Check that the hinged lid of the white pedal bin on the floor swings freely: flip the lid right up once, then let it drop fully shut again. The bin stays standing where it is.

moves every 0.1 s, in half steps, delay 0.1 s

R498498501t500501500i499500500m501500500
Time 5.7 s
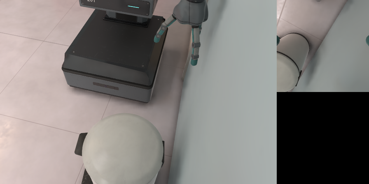C551 R544609386500600500598500478142t500418647i571541647m429541647e517485427

R486500492499500498500t500512500i490494500m510494500
R467506481499500496500
R440512461499500492500t500510499i491495499m509495499
R416520445498500490500t500507499i491495499m509495499
R398524432497500486500t500506500i490495500m510495500
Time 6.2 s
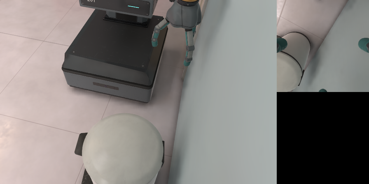C551 R538611382503600500598497478121t500431647i559534647m441534647e514485425

R391526429496500484500t500505500i490494500m510494500
R388526428495500483500t500506500i495497500m505497500
R388526428495502481500t500507500i496497500m504497500
R388528428494502479500t500508500i497498500m503498500
R390528427493500477500t500501501i492495500m508495500
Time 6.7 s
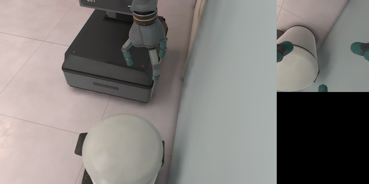C551 R516617368515599497596485478098t500441647i549528647m451528647e498489414

R390530427493500477500t500514500i476486497m524486497
R390532427492500475500t500502500i500501500m499500500
R390534427492500473500t500501499i506504500m494504500
R392536426493500471500i512507501m488507501
R393538424492500469500
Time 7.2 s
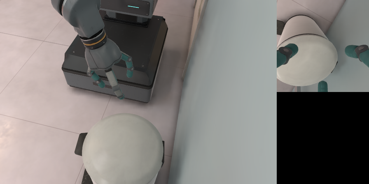C551 R493624352533594493592466478086t500447647i543525647m457525647e478499403

R394540425491500467500
R396544425491502467500
R400548425491502465500
R404554426490502463500
R410562423489502461500
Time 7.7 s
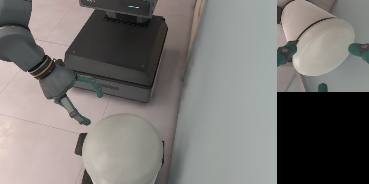C551 R471633336555583488581444481091t500446646i546527647m454527647e456519394

R426570430489502461500
R447576441491502465500
R475570458493500471500
R499558475493500477500
R508538488494502485500
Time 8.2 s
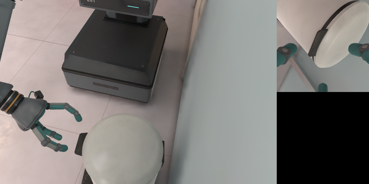C551 R459647323574566483564425484091t500446646i546527647m454527647e440554390

R509520496496502491500
hold
hold
hold
hold
hold
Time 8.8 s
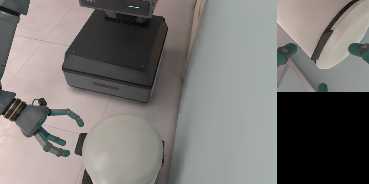C551 R461651322577561481559421485091t500446646i546527647m454527647e439564391

R500496500
hold
hold
R501496502
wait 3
R525508499501500502500
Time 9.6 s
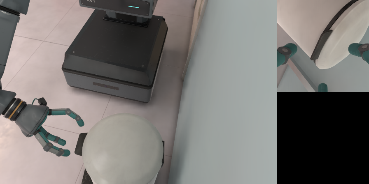C551 R461650322577561481559421485091t500446646i546527647m454527647e439564390

R548518496
R565522496
R561516498
R549506498
R534498500t500501500i499499500m501500500
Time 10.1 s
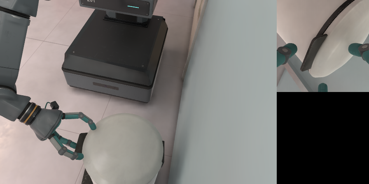C551 R471654322576562482560421485091t500446646i546527647m454527647e444564388

R519488499500500504500t500507500i492495499m508496499
R509476501498500507500t500505501i496498500m504498500
R507456502499500513500t500509500i490494499m510494499
R513438501498500518500t500519497i479488495m521487495
R530418501499500524500t500529493i468481489m532481489
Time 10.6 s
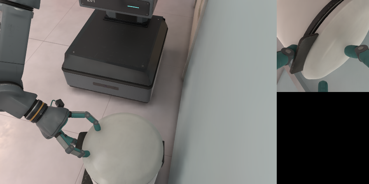C551 R474650321573565481564424485074t500453647i538522646m462522646e447557387

R546404502498500529500t500523493i475485490
R562392499497498531500t500493502i514506504m486508504
R575386501496498527500t500491503i522508507m480512508
R584382502493496522500t500491503i527510508
R584380502492494514500t500500502i506502502m496503502
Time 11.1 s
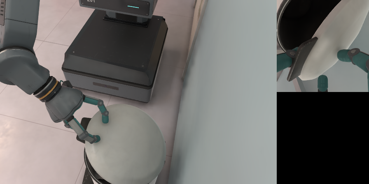C551 R484630321559578480577438487061t500458647i533519646m470518646e459530389

R592386500492492507500t500504501i496498500
R599394500493490503500t500500499i495498499m504498500
R610408500493490503500t500499499i494498499m503498500
R618420499492490501500t500503499i498499500m500499500
R626434498494488500500t500514497i489493497m510494497
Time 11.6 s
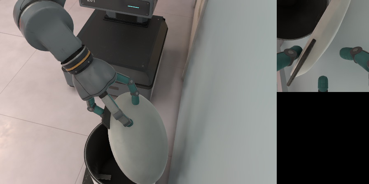C551 R505608321556580479581442495063t500455647i533519647m470518646e473510395

R628446497496488500500t500527493i475485490m524486489
R623462497498488501500t500535486i463479478m536479477
R611474498498490501500i471484482m528484482
R589486497498492501500t500486506i520511509m479512510
R564494499t500483507i525512511m471515512
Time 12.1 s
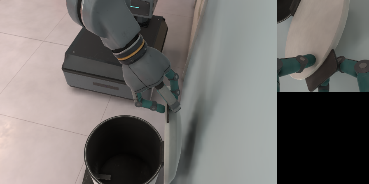C551 R530599319557580481582443503009t500479641i506506636m494506636e488506397

R537498501t500481507m470515511
R515498501t500495501i510505503m488506503
Rt500503498i502501500m500500499
Rt500505498m504498499
hold
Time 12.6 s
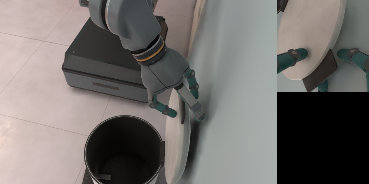C551 R537599319557580482582443504055t500465647i529517647m468519647e492507397

Rm502499500
hold
hold
hold
R496498501
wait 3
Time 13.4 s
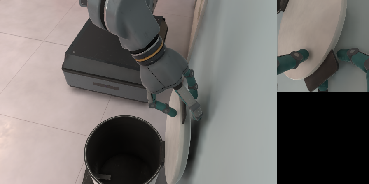C551 R536599319557580482582443505052t500466646i529517646m470517647e492507397

R469494503499500498500
R438492505499504498500
R399494505501508497500
R378504507501510497500
R365518505503510497500
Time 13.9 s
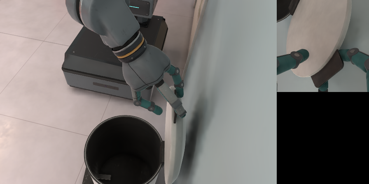C551 R526598320557580480581442502052t500466646i529517646m471518647e487505398

R363532506504510499500t500498500i502501500m498500499
R371544505506510500500
R379546504506508500500t500494500i505503500m495503500
R387536503506508500500t500492500i507504500m493504500
R392518503t500494500i505503500m495503500
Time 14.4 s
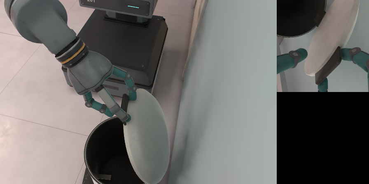C551 R499606321557579479580441495059t500462646i533519646m468519646e472508397

R396490504504506500500t500485500i513507500m487507500
R403464504t500495500i505503500m495503500
R413440504t500486500i513507500m487508500
R426428503t500496500i505503500m495503500
R447426501502500499500t500485500i514508500m486508500
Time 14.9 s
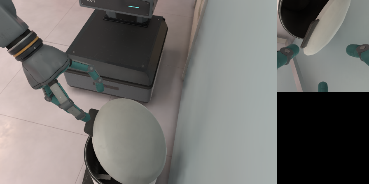C551 R478602322557580479580441491089t500447647i545526647m455526647e460509398

R466434500t500476500i520512500m480512500
R485456499t500475500i522513500m478513500
R494478500500500500500t500483499
R498492501
hold
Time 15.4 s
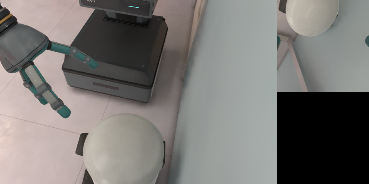C551 R472592322557580480580441490142t500418647i570541647m430541647e457505401

hold
hold
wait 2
R503498501
hold
hold
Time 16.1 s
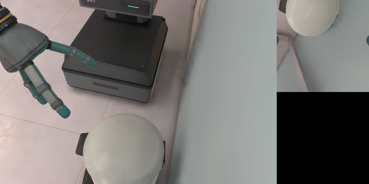C551 R472592322557580480580441490142t500417646i571541647m429541647e457505401

hold
hold
hold
hold
hold
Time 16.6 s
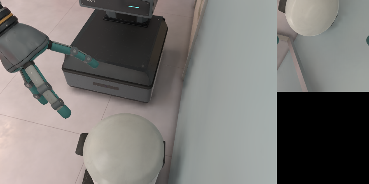C551 R472592322557580480580441490142t500417646i571541647m429541647e457505401

hold
hold
hold
hold
hold
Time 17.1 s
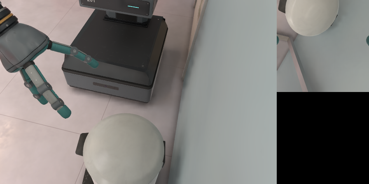C551 R472592322557580480580441490142t500417646i571541647m429541647e457505401

done
